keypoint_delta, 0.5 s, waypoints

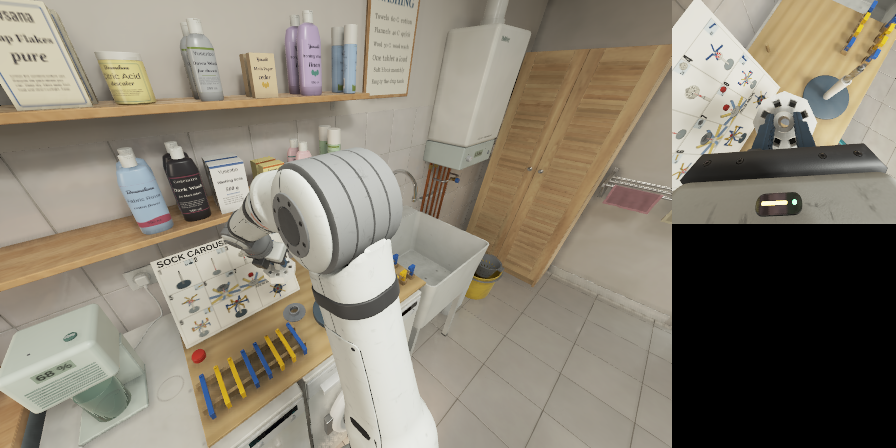R -173 479 560, 15 85 51, 96 0 -28, 26. Base. Camera 1658, 0 52 85, 100 0 0

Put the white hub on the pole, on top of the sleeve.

R643428550554501484501500490 B500500500
